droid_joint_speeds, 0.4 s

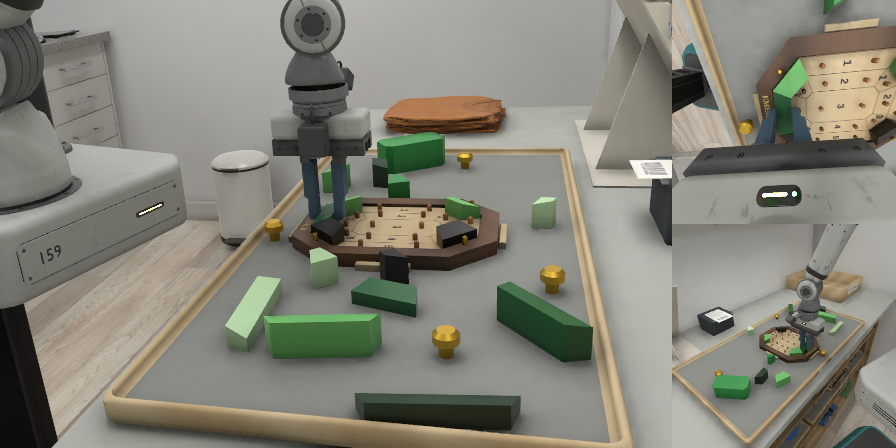R joints -31 26 132 0 22 -75, 388 198 49, 0 0 -100, 96 28 0, 21. Torso joints 506. Camera 832 -497 340, -50 79 -35, 86 51 -7

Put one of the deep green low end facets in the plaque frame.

[0.00, -0.01, 0.01, 0.00, 0.00, 0.00, 0.72, 0.000]
